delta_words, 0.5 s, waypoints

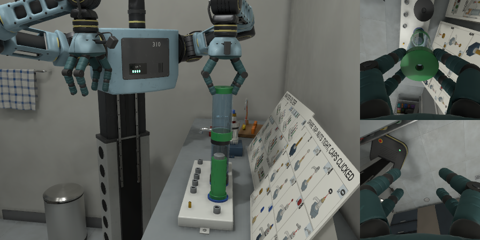R -227 115 788, 0 100 0, -46 0 -89, 56, tips 19 -36 131, 19 36 131, -19 36 131, -19 -36 131. L 115 123 833, 0 100 0, 100 0 2, 38, tips 19 27 130, 19 -28 130, -19 -28 131, -19 28 130. Base. Camera 464, 0 24 97, 100 0 0

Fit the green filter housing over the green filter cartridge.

R away 1 tipaway 0 open 1t500500500i500501500m500500500r500499500 L left 7 down 102 near 14 tipnear 1 ccw 5 close 15t499473490i502543477m502543477r502458479 B500500500
